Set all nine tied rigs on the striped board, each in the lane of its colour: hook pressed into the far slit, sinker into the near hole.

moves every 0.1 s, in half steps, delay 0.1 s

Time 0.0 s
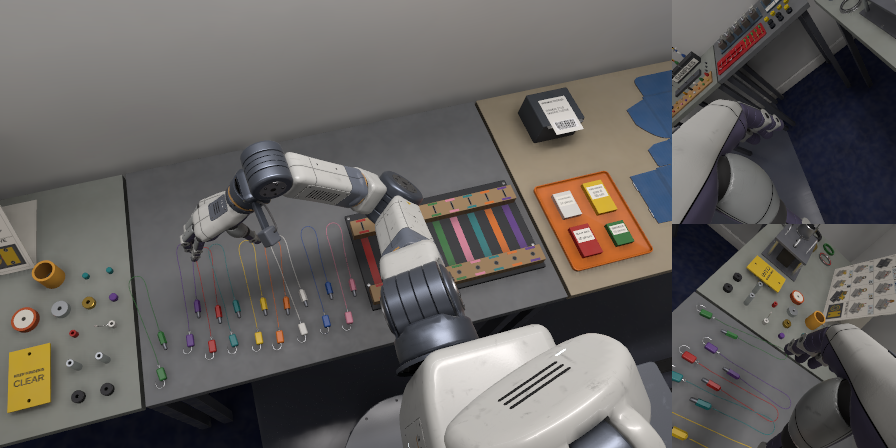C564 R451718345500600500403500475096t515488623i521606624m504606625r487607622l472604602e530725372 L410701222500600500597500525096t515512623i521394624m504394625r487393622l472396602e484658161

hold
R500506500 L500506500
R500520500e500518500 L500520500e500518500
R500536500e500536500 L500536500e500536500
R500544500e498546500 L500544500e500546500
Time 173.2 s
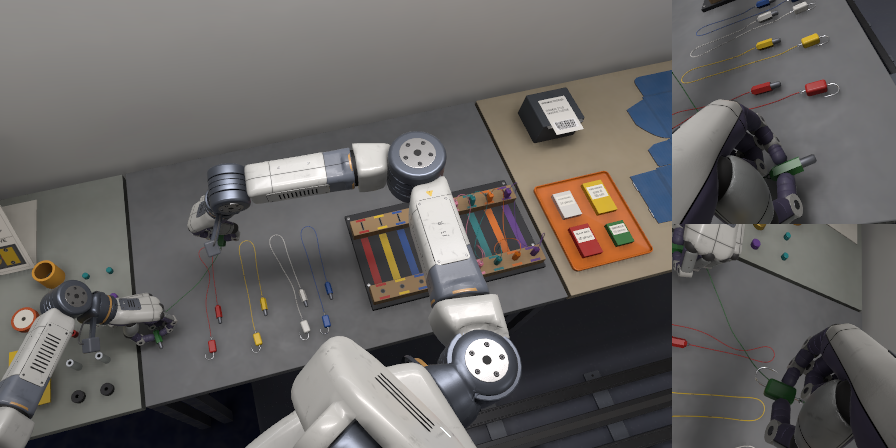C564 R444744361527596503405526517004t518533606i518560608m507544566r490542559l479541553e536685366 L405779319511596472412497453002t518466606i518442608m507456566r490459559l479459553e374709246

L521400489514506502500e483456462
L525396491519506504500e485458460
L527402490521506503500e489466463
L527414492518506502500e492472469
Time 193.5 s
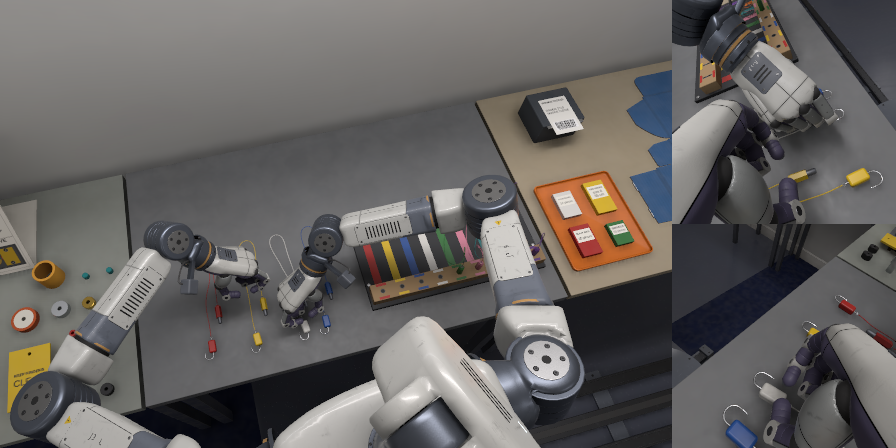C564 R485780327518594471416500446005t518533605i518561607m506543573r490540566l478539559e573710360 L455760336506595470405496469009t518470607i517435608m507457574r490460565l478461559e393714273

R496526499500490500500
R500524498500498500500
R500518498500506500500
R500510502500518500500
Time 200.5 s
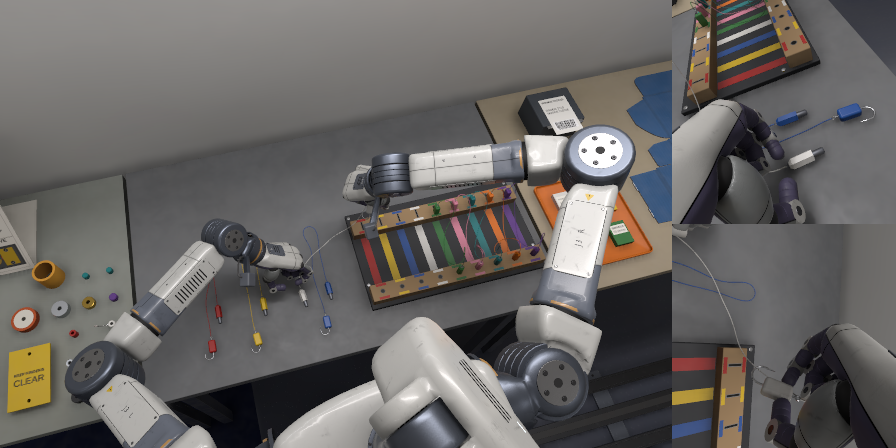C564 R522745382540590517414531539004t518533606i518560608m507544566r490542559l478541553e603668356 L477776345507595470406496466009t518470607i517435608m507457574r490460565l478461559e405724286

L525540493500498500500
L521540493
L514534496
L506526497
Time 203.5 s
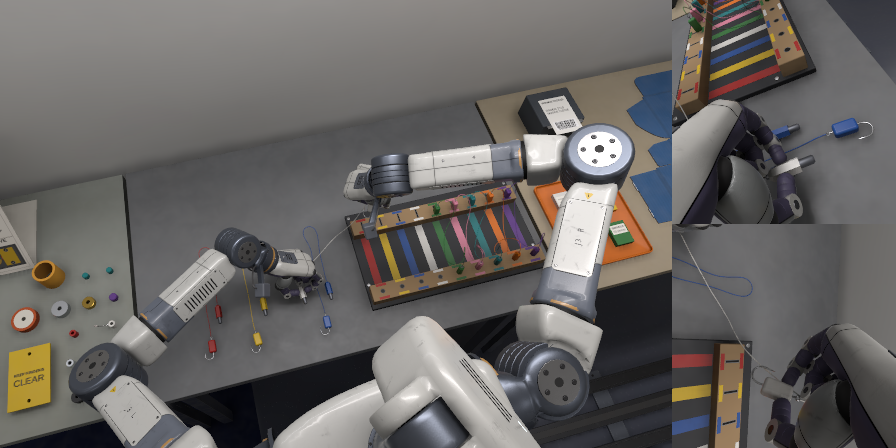C564 R523745383542589518415531543004t518533606i518560608m507544566r490542559l478541553e602668357 L484776342507596474406498465002t518466606i518442608m507457567r490459559l479459553e406724286

R524500531523518489500t501501500i501496498m500500501r500499501 L559436472535508503500
R529500535522520487500 L570444466539510503500
R529502535524520487500 L578448465541510503500
R529504533524520487500 L580450465539510503500
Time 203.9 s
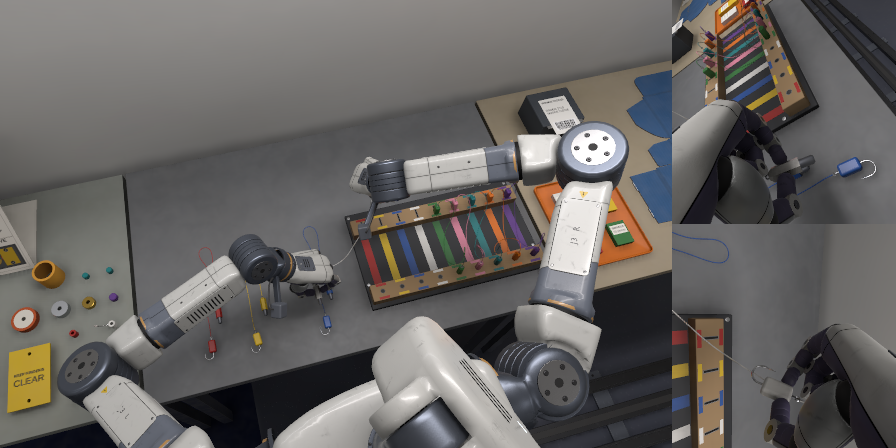C564 R528745389551582525423531557004t519533606i518560608m507544567r490541559l478541553e600667357 L494763338504600496405502470002t518466606i518442608m507457567r490459559l479459553e404721286

R530508526524520487500 L582450465539510503500
R534512516524520485500 L580452465539510505500
R537516505524520485500 L580454465541510505500
R538518495524520487500e477506507 L579460475541510505500
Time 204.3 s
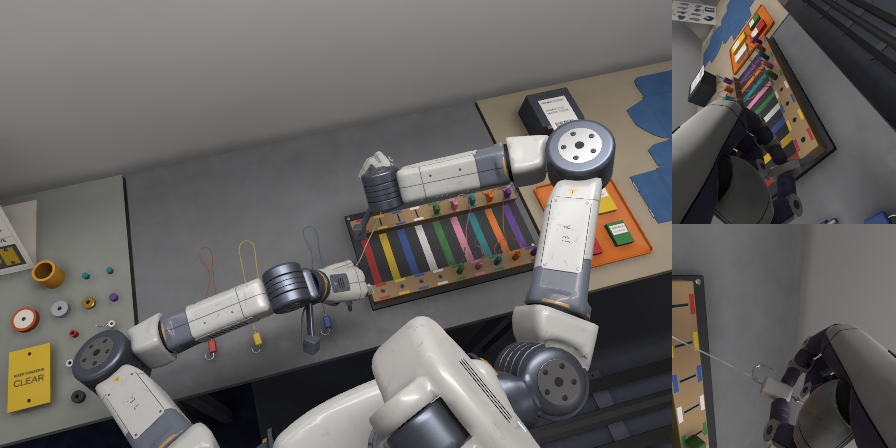C564 R535746395562572530435527571005t519532607i518560608m507544567r490541560l478541553e596668359 L510753332502597524403507479002t518466606i518442608m507457567r490459559l479459553e409722292

R539520491524520487500 L579470487541510503500
R539522489524520487500 L578482508541510503500
R539524489522522487500 L576494526539510505500
R537524489522522485500 L578504542539510505500
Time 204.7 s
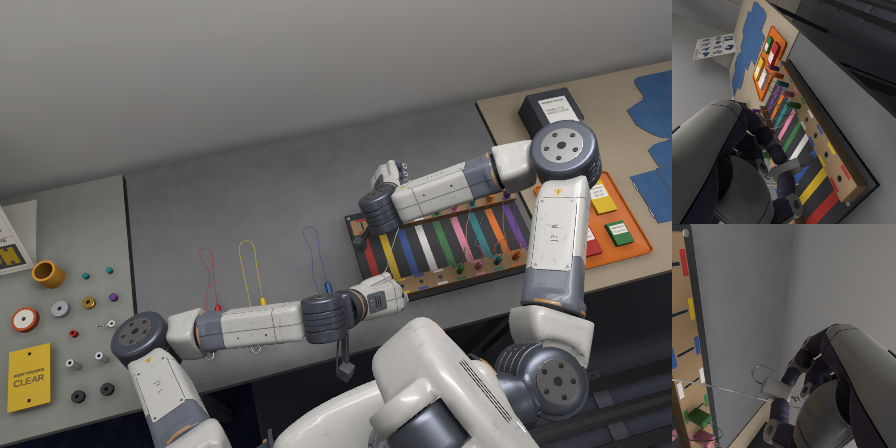C564 R543749393573561531448519584005t519532607i518560608m507544567r490541560l478541553e592670360 L526746330502587550401509488002t518466606i518442608m507457567r490459559l479459553e422726301

R533526494522520485500 L577510550541510505500t500499500i501503498l500501501
R528528496524520487500 L576514553541510503500t500498500i501504498m500499499l500501500
R524530499522518487500 L574516553541510503500t500497499i501505498m500499498r500499499l500500499
R520532501520516487500 L573520551541510505500t500496498m500499498r500499498
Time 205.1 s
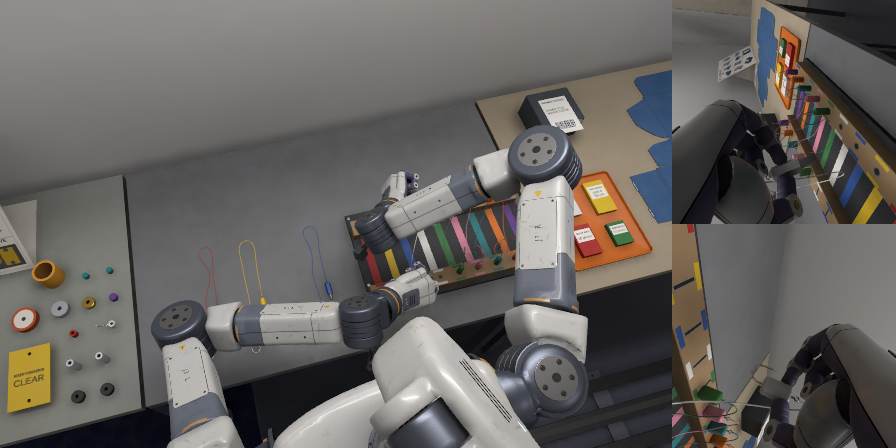C564 R551754392582549529463508592005t519532607i518560608m507544567r490541560l478541553e586677362 L542747340503570572400508497002t518467606i519442607m507456567r490459559l478460554e436730306

R517536504517514490500 L569524549541512505500t500495498m500500498r500499498l500499498
R513540504511510492500e472534504 L560528542537510503500t501494497i501505497m500500498r500499498e544518500
R508538503e480528503 L549528534533508502500e522512499
R504532501502502500500e488522500 L537526523527508503500t501493497i501506497e529522488
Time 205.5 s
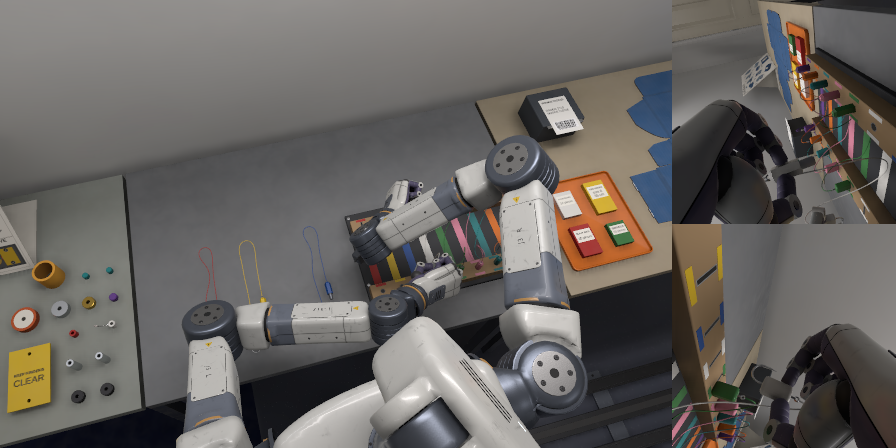C564 R554761392588540526472500596005t519532607i518560608m507544567r490541560l478541553e580685364 L556750350507548587400505505002t517466606i519443607m507456564r490458557l478459552e447734308

R502526500e492518499 L526520515521506503500e522530481
R500518500 L515512508t500496498i500504498e514526482
L504504503506502499500t500497499i500502499e505512491
Lm500500502r500501501l501500501
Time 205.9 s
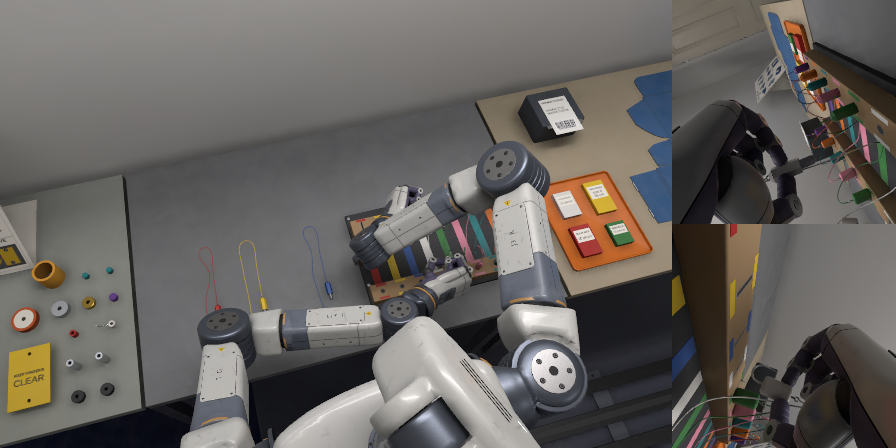C564 R555766392589539525473499596005t519532607i518560608m507544567r490541560l478541553e578688364 L562754354510535593400502510002t518466606i519443607m507455563r490457556l478459551e452738305

L498502500500500500500r500501502l501501502
Lm500500502
hold
hold
hold
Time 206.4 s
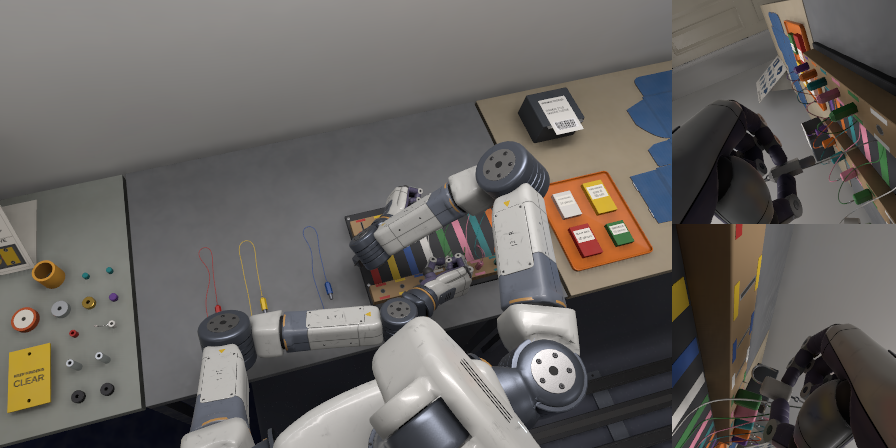C564 R555766392588539525473499596005t519532607i518560608m507544567r490541560l478541553e578688364 L562754354510534593401502510002t518466607i518443607m507456566r490458558l478460553e452739305

R500502500 L500506500
R500504500498500498500 L500516500500500498500
R500506500 L502530502
R498506500496498499500 L502540502499500496500
R498506500496498499500 L502548502499500494500
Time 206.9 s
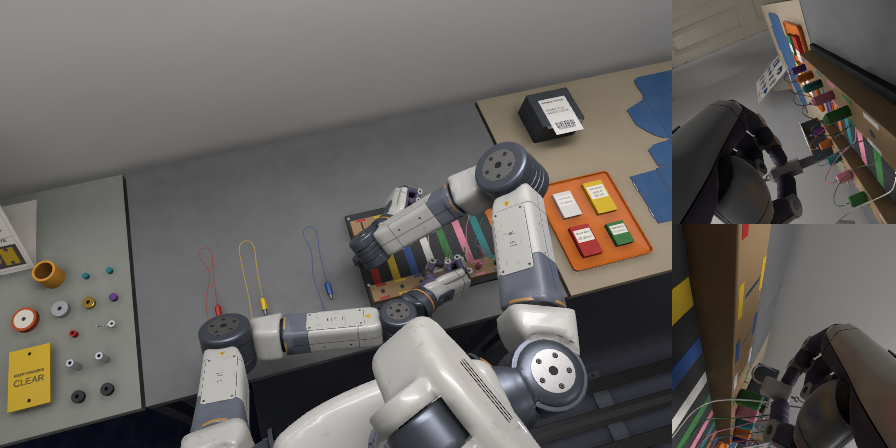C564 R555767392589539525473500596005t519532607i518560608m507544567r490541560l478541553e577689364 L562757355510534593401503510002t518466607i518443607m507456566r490458558l478460553e452741303

R500508498494498499500t499502499 L502548502
R500508498496498499500 L502542502499498496500m500500501r500500501
R500508500 L500532500
R500506500 L500524500500500498500
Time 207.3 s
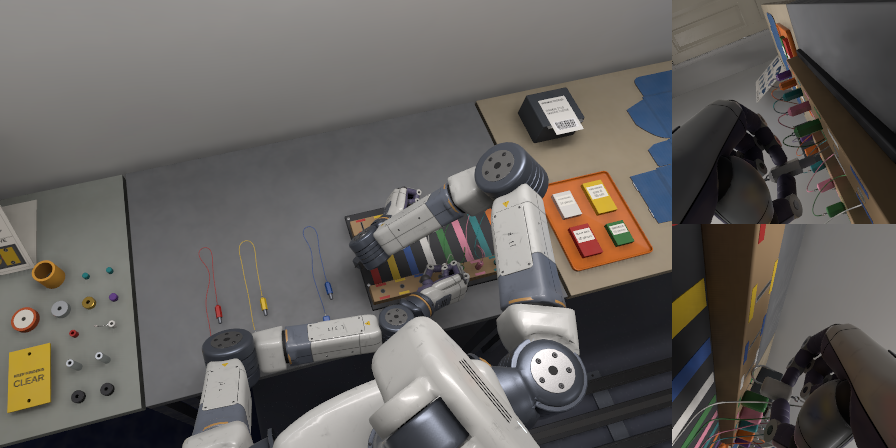C564 R555768392589539525472504596004t518533606i518560608m507544567r490541560l478541553e577689364 L563766355511534593401506509002t518466607i518443607m507456566r490458559l478460553e453747297

R500506500 L500518500
L500512500
R500504500 L500506500
hold
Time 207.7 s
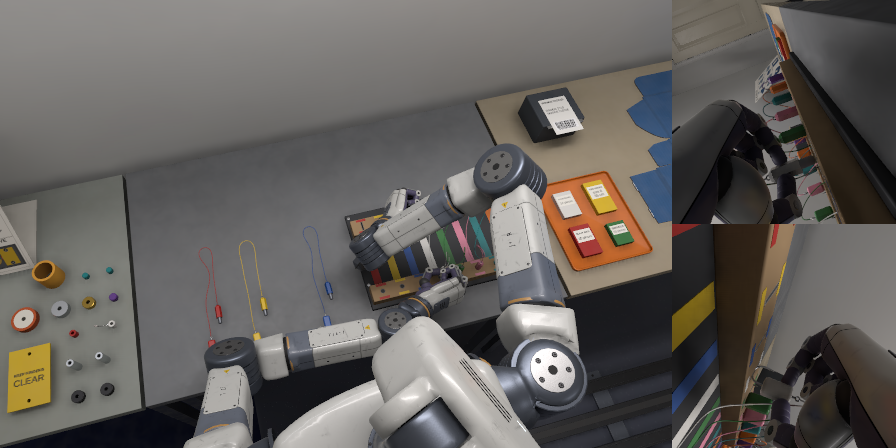C564 R555769392589539525472504596004t518533606i518560608m507544567r490541560l478541553e577690364 L563770355511534593401507509002t518466607i518443607m507456566r490458559l479460553e454749295

L500502500
hold
hold
hold
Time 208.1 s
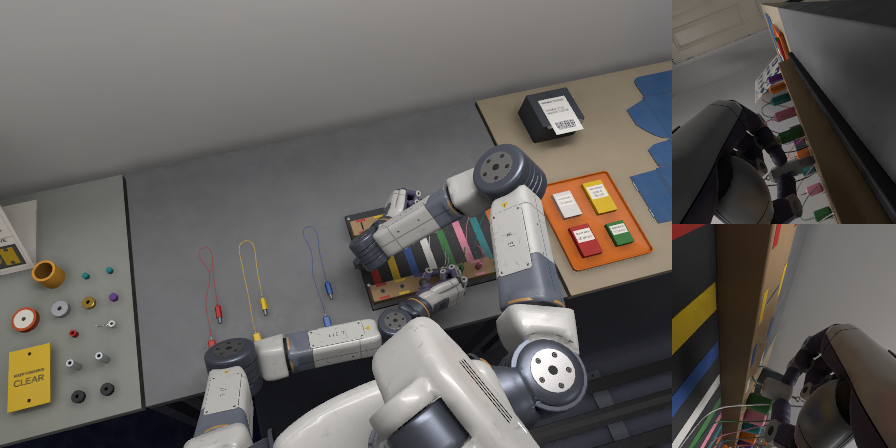C564 R555770392589539525472504596004t518533606i518560608m507544567r490541560l478541553e577690364 L563770355511534593401507509002t518466607i518443607m507456566r490458559l479460553e454749295

Rt501503498m500500499r500501499 L500498500
Rt501504498i501495498m500500498r500501498l500500499 L500496502
Rm500500497r500501498l500500498 L500496502
Rt501505498i501494497r500501498 L501496504
Rm500501498r500501498l500501499 L503500504
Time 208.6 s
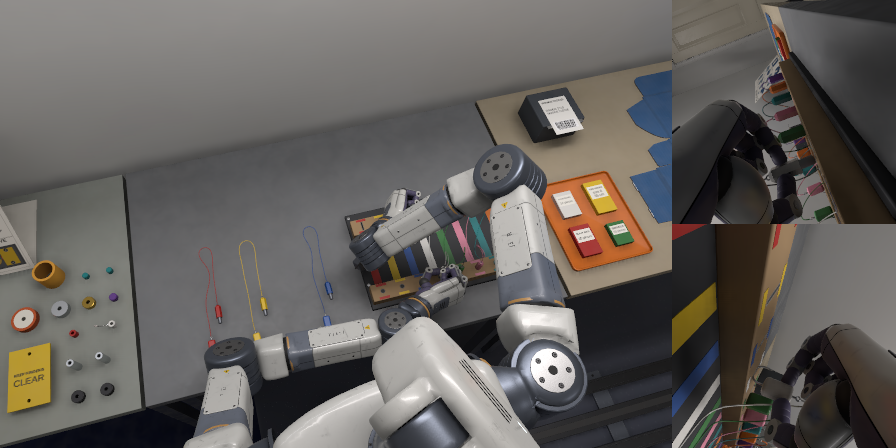C564 R555770392589539525472504596004t518533606i519559608m507544565r490542558l478541552e577690364 L563770355511534593401507509002t518466607i518443607m507456566r490458559l479460553e454749295

L503504504
Rt500503499i500496498 L502506502
Rt500504499 L500506500
Rt500503499
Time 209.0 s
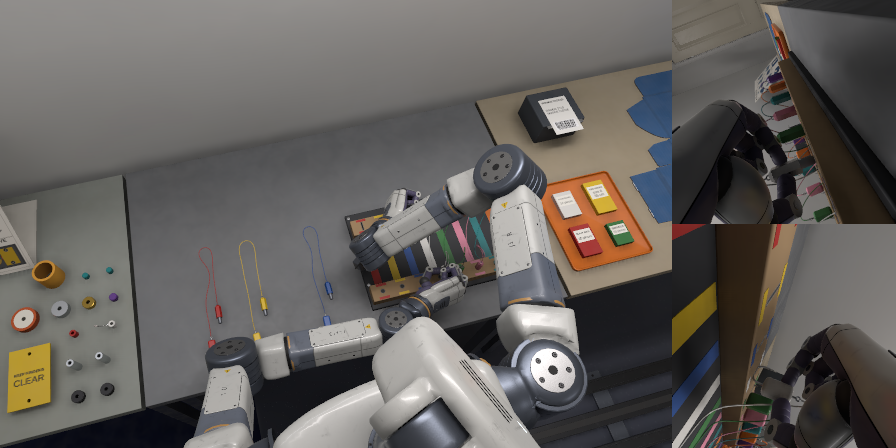C564 R555770392589539525472504596004t518533606i518559608m507545563r490543556l478542551e577690364 L563770356511534593401507509002t517466607i518443607m507456566r490458559l479460553e454749295

Rt500502499i500497499m500499501r500500501
Rm500499502r500499502l501499501 Lt501496498
Rm500499502l501499502 Lt501495498i501504499m500500499r500500499
Rm500500502 Lm500500498r500499498l500499499
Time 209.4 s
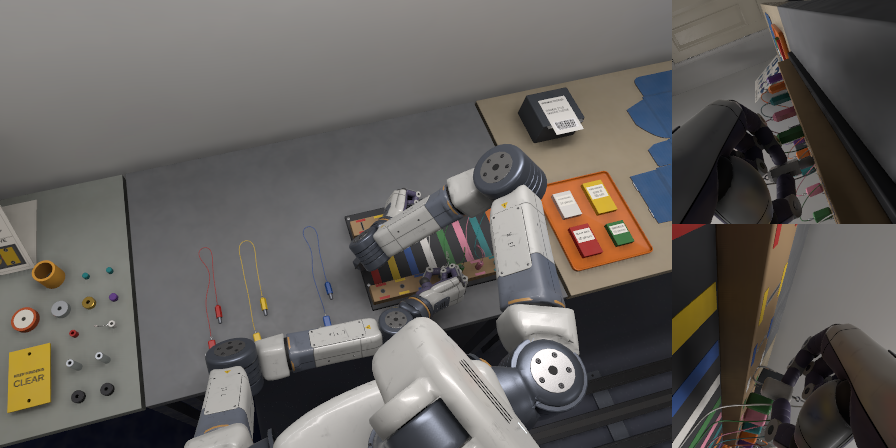C564 R555770392589539525472504596004t518533606i518560608m507544564r490543557l478542552e577690364 L563770355511534593401507509002t517466606i518442607m507456566r490458559l479460553e454749295

Lt501494497i501506498l500499498
L500500502t502493496m500500498r500499498
L498496500
L498494498
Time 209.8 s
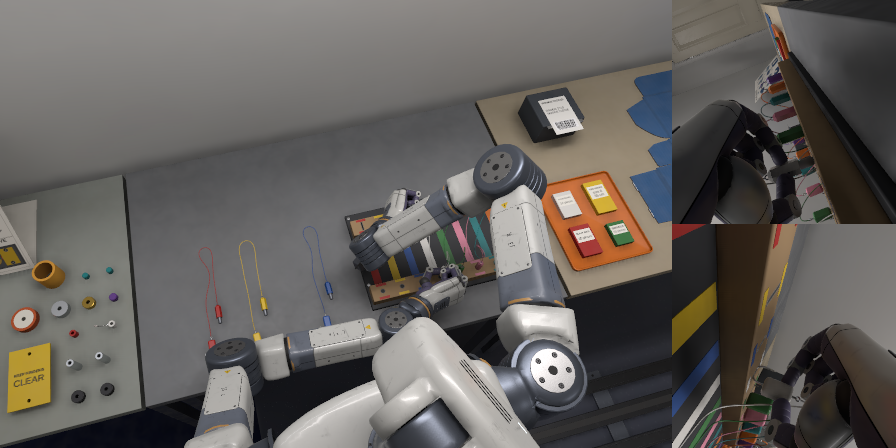C564 R555770392589539525472504596004t518533606i518560608m507544566r490542558l478541553e577690364 L563770355511534593401507509002t517466606i519443608m507456564r490457557l478459552e454749295

L497494494t500496498i500504498m500499499
Ri501496498r500500501 L497498494t499498499i500503499m499500500
Ri501497498 L497502494m500500502r500501501l501500501
L497506496r500501502l501501502
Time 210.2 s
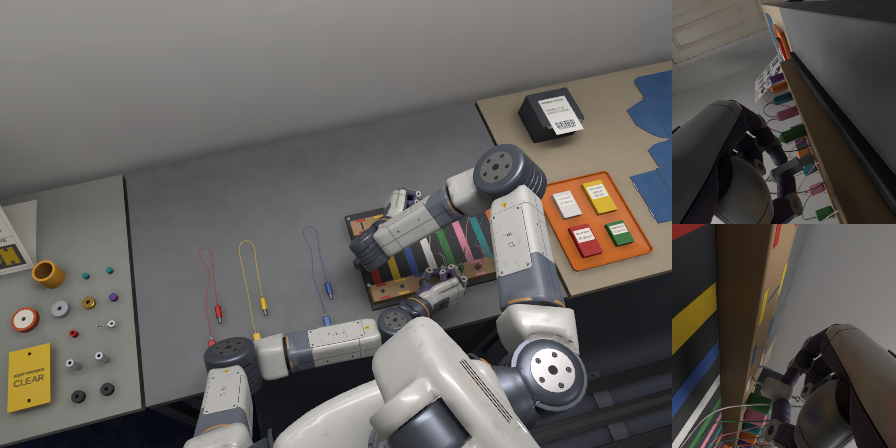C564 R555770392589539525472504596004t518533606i518560608m507544566r490542559l478541553e577690364 L563770355511534593401507509002t518466606i518443608m507455563r490457557l478459551e453749295

Rm500500501 L498508498m500500502
Ri500497499 L500506500
L500504500
Lt501497499i501503498m500501501
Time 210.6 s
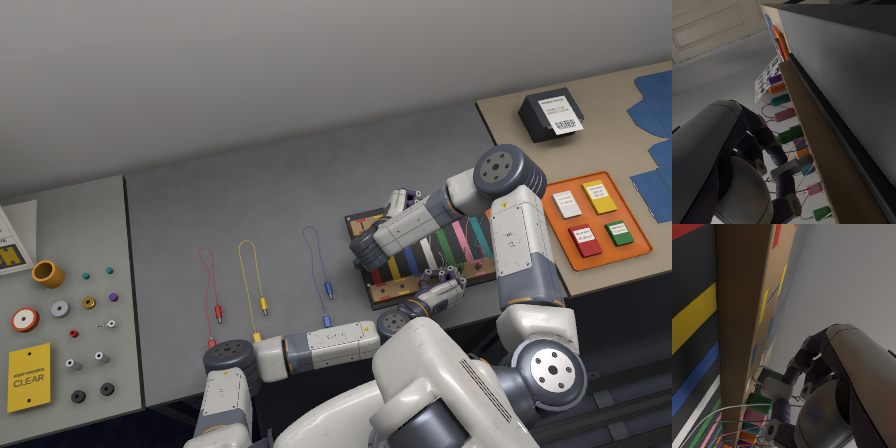C564 R555770392589539525472504596004t518533606i518560608m507544567r490542559l478541553e577690364 L562771354511534593401507509001t517466606i518443608m506455566r490458559l479460553e453750294

Li501504498
Lt502496498i501505497m500500499r500500499l500499499
Lm500499498r500499498
Lt501495498i501506497m500499498l500499498
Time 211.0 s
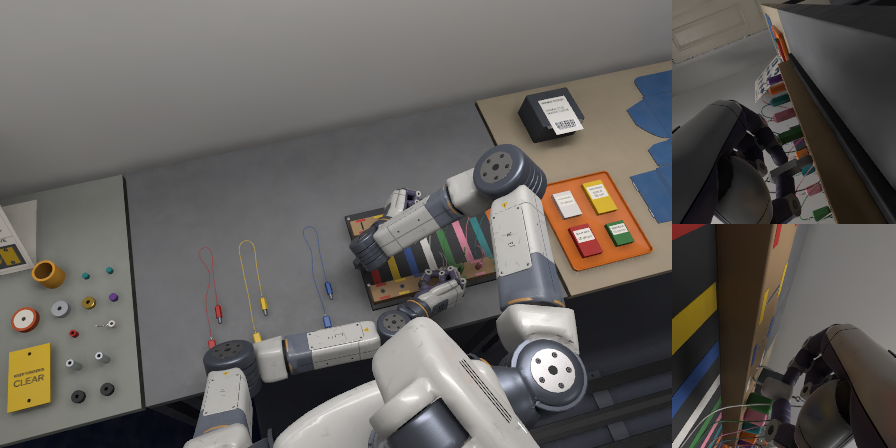C564 R555770392589539525472504596004t518533606i518560608m507544567r490542559l478541553e577690364 L562771354511534593401507509001t517466606i519443608m506456566r490458559l479459553e453750294

Lt501494497i501506496m500499498
L500500502r499500499
L500498502t501494498
L503494504
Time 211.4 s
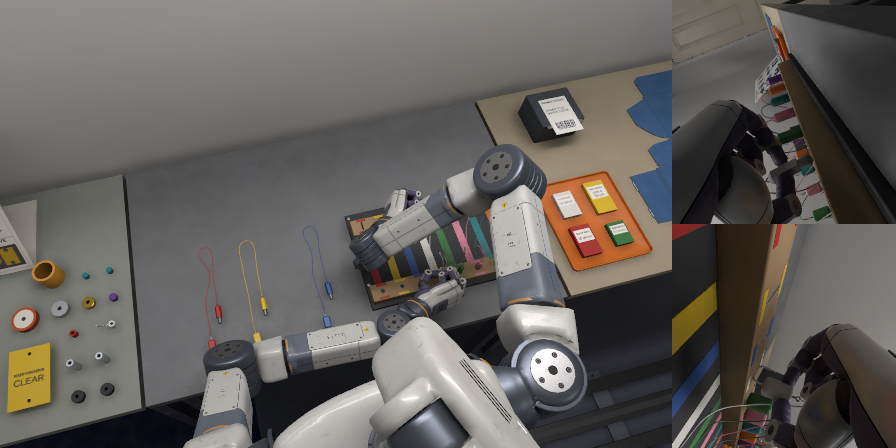C564 R555770392589539525472504596004t518533606i518560608m507544567r490542559l478541553e577690364 L562771354511534593401507509002t517466606i518443608m506455563r490457557l478458551e453750294

L505492505t501496499i501504498
L505494507t500498499i500503498m500501501l500500501
L505500509m500501502r500500501e505494509
L505506507m500501502r500501502l501501502e505496505
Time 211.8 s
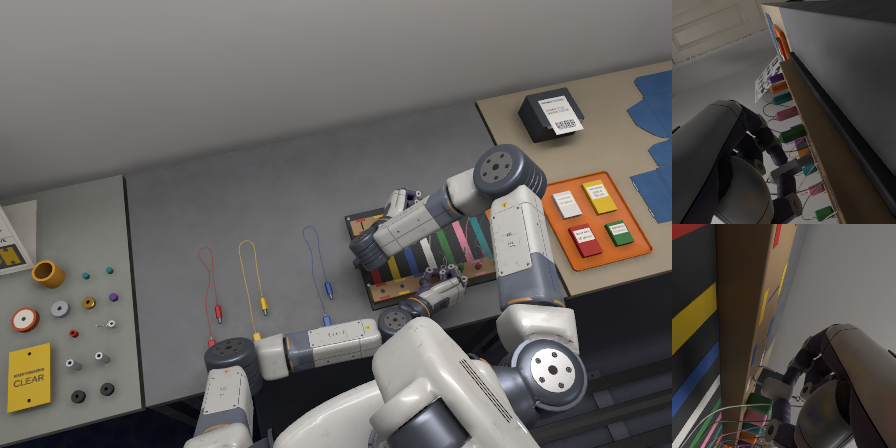C564 R555770392589539525472504596004t518533606i518560608m507544567r490542559l478541553e577690364 L563770355511534593401507509002t518466606i518443608m506455563r490457556l478458551e454749295

L503508506m500500502
L500508502
L500506500
Lt501497499m500500501r500500501
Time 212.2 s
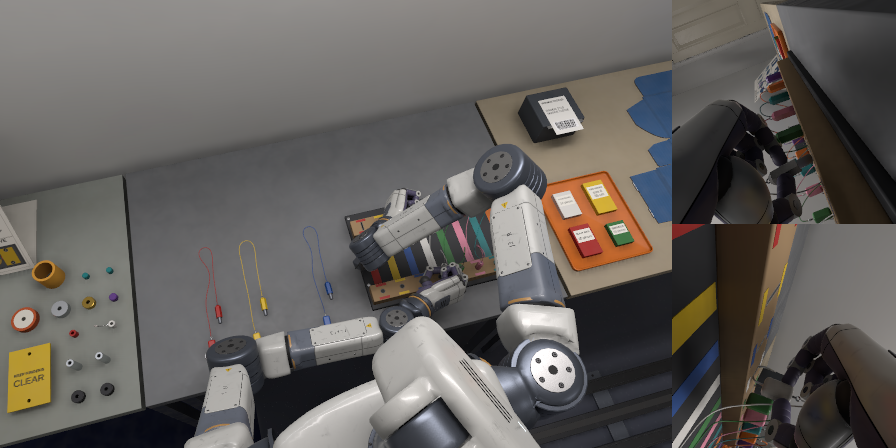C564 R555770392589539525472504596004t518533606i518560608m507544567r490542559l478541553e577690364 L564771356511534593401507509002t517466606i518443608m506456566r490458559l479459553e454749296

Li501504498
Lt501496499m500500499r500499499l500500499
Lt501495498i501505497m500500498r500499498l500499499
Li501506497m500500497r500499498l500499498
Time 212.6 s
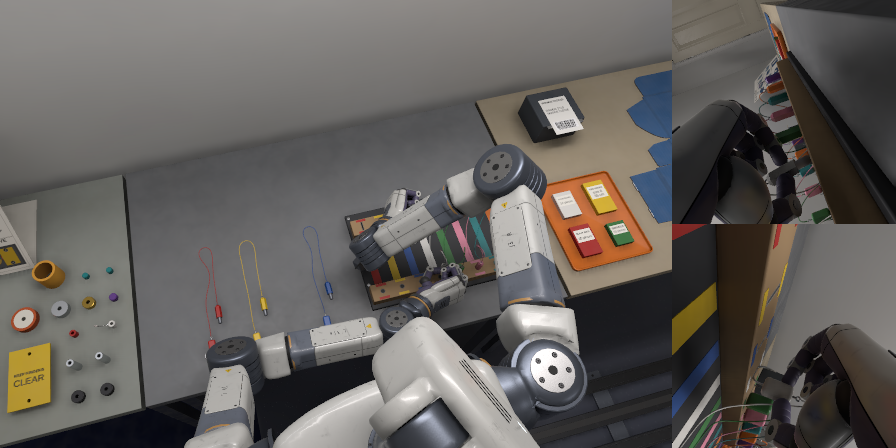C564 R555770392589539525472504596004t518533606i518560608m507544567r490542559l478541553e577690364 L564771356511534593401507509001t517466606i519443608m507456566r490458558l478459553e455749295

Lt501494498m500499498r500499498
L500498500
L498496498
L497492494t501495497m500500499
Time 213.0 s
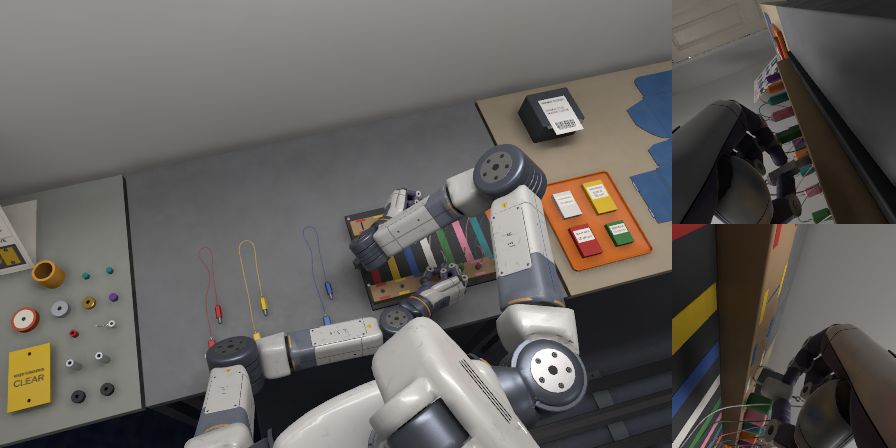C564 R555770392589539525472504596004t518533606i518560608m507544567r490542559l478541553e577690364 L564771356511535593401507509002t517466607i518443608m507455563r490457556l478458551e454749295

L495494493t501497498i501504498
L493498491t501498499i501503499m500501501r500501501l501500501
L493504491m500501503r500501502l501501502
L495508493
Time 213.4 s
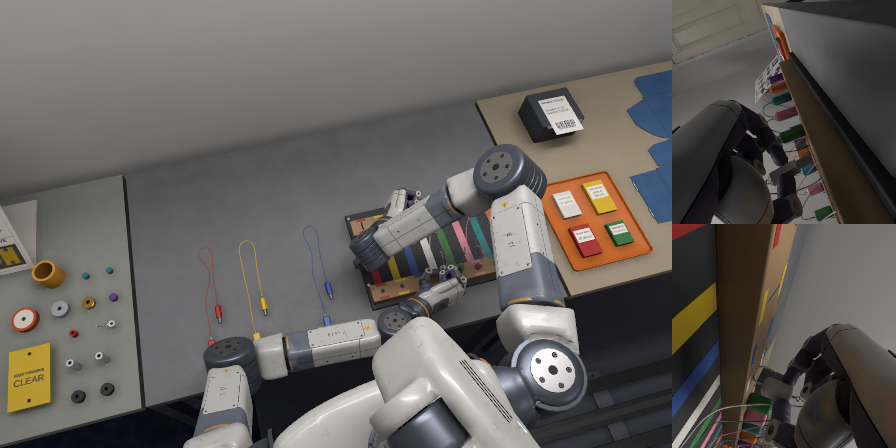C564 R555770392589539525472504596004t518533606i518560608m507544567r490542559l478541553e577690364 L563770354511534593401507509002t518466607i519443608m507456563r490458557l478459552e453749295

L497508494m500500502
L500506498
L500506500
Lt501496499i500503498r500500501
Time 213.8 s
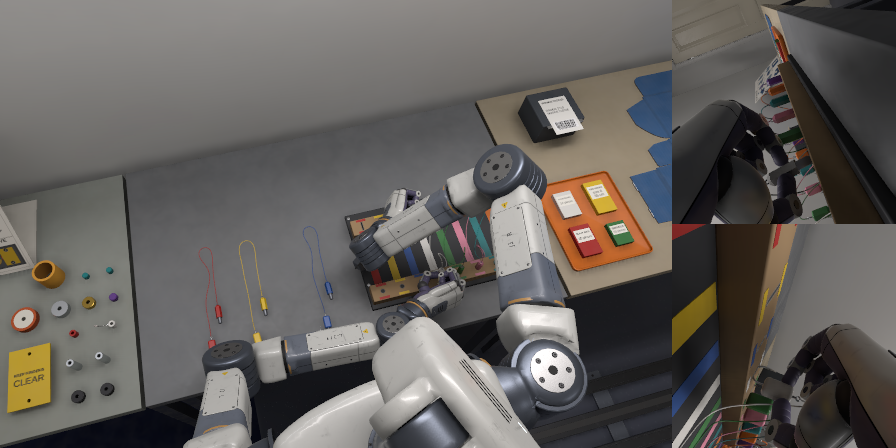C564 R555770392589539525472504596004t518533606i518560608m507544567r490542559l478541553e577690364 L562771353511534593401507509002t518466607i519443608m507456566r490458558l479459553e453750294

Lt501496498i500504497r499500500
Lt501495498m500500499r500500499l500499499
Li501505497m500499498r500499498
Lt501494497i501506497r500499498l500499498
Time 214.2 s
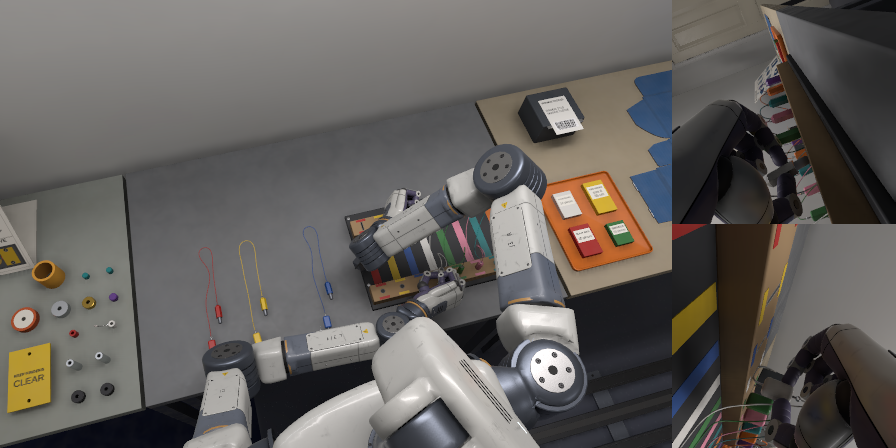C564 R555770392589539525472504596004t518533606i518560608m507544567r490542559l478541553e577690364 L562771353511534593401507509002t518466607i518443608m507455565r490458558l478459552e453750294

Lm500500498
L500500500r500500499
L500498502m500500499
L501494504t501495498i501505497
L501492506t501497499i501503498
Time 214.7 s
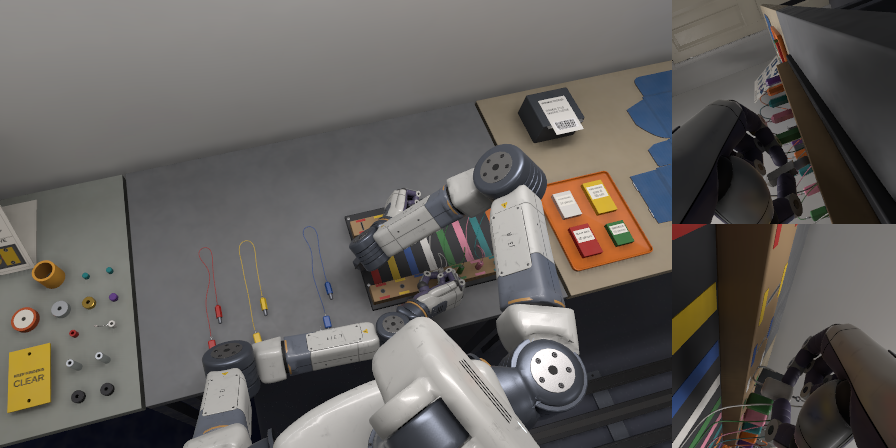C564 R555770392589539525472504596004t518533606i518560608m507544567r490542559l478541553e577690364 L562771353511535593401507509002t518466607i518443608m507455563r490457556l478458551e453750294

L501496506m500500502r500500501l501501501
L501500508r500501502l501501502
L501504506t500497499m500501503
L501506504r500501502l500500502
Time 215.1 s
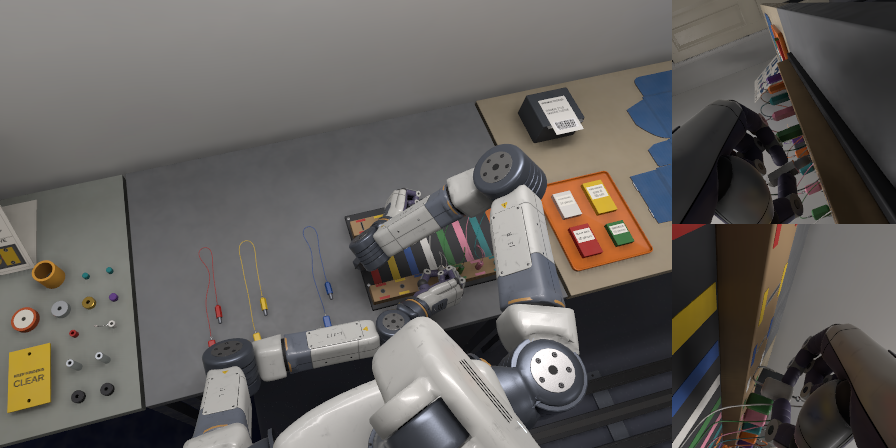C564 R555770392589539525472504596004t518533606i518560608m507544567r490542559l478541553e577690364 L562771355511534593401507509002t518466607i519443608m507455564r490458557l479459552e453749295

L500508502
L500506502
L500504500
hold
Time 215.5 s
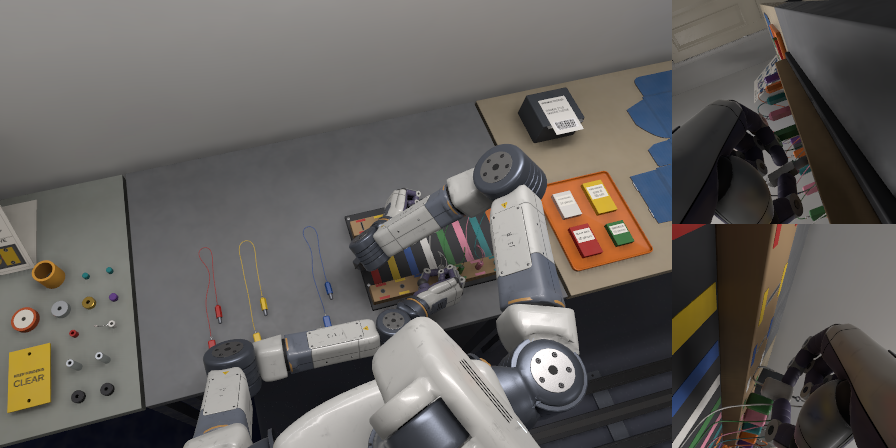C564 R555770392589539525472504596004t518533606i518560608m507544567r490542559l478541553e577690364 L562772355511534593401507509001t518466607i519443607m507456566r490459559l478459554e453750294

L500502500
hold
hold
Rt502505498i501494497l500499501 Lt501494497i501505497m500500501
Rt502509496i502490495 Lt501490495i501509495
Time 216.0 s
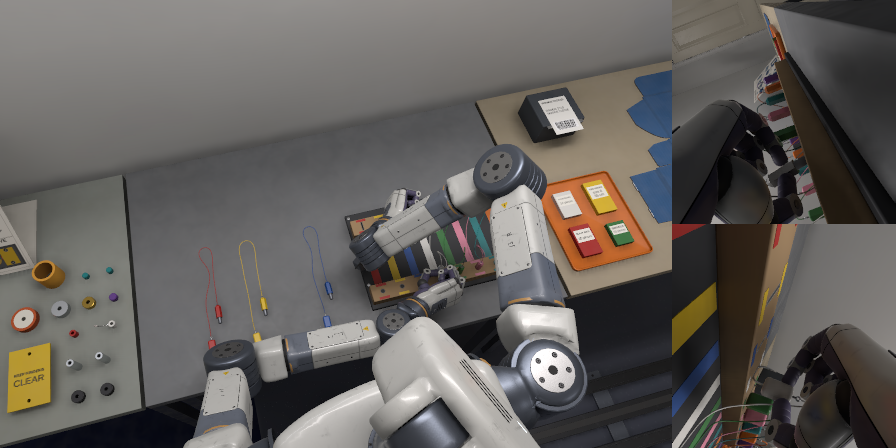C564 R555770392589539525472504596004t518533606i518560608m507544567r490542559l478541553e577690364 L562772355511534593401507509001t518466607i519443607m507456566r490459559l478459554e453750294

Rt502512494i502488493m500500498r500500498l500500499 Lt501487493i502511493m500499498r500499498l500500499
Ri502489494m500500497 Ll500499498
Rt501513494i502488494r499501498l501501498 Lt501487493i502512493m500500497r500499498
Rt502514494i503487493m500501498r499501498l500501498 L498502500t502485491i501515491m500500498r500499498
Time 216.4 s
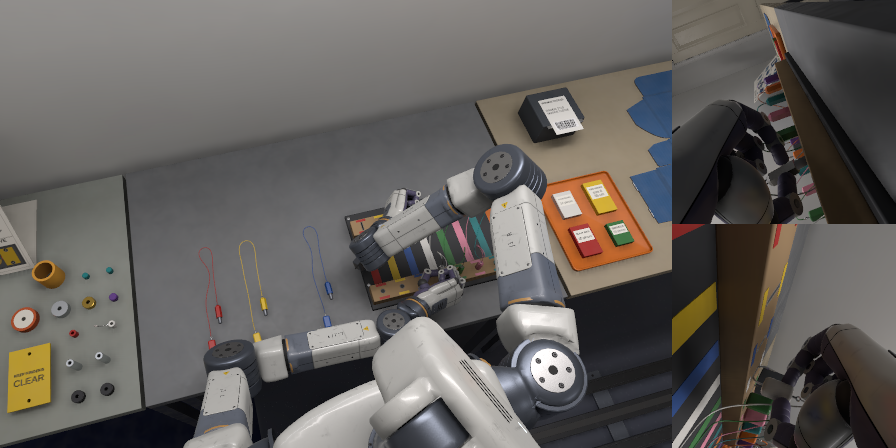C564 R555770392589539525472504596004t518533606i518559607m507544565r490542558l478541553e577690364 L563772355511534593401507509001t518465607i521443608m507455565r490458558l478459553e453750294

Rt502516492i503484491 Lt502482489i501517489l500500499
R500502500t502519490i503481488 Lt502486492i502513492m500499499l500500499
R502504500t503521487i501479485 L500502500t501487492i502512493
R500504500t503517490i502482488m500500499r500501499
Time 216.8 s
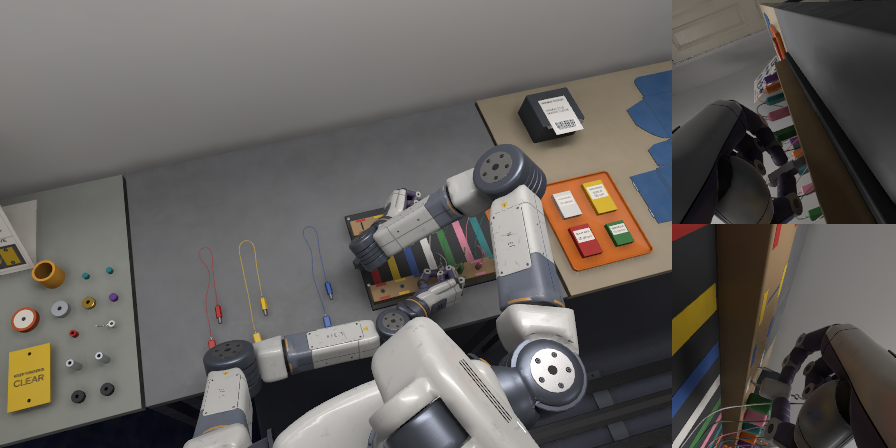C564 R555770392589539525472504596004t518534606i520559609m507545563r490543556l478542551e577690364 L562772355511534593401507509001t518466607i519443608m507455563r490457556l478458551e453750294

R500506502t502513493i502487492m500500498l500501499 L500506500t501486492i501514491
R498510502m500500499 L496508501t502484490i497517487
R500514502t502516491i503485490 L496510499t504482489i499519485
R500518500t503519489i504482488l501500500 L498510500t504486492i501515490m500500499r499500499
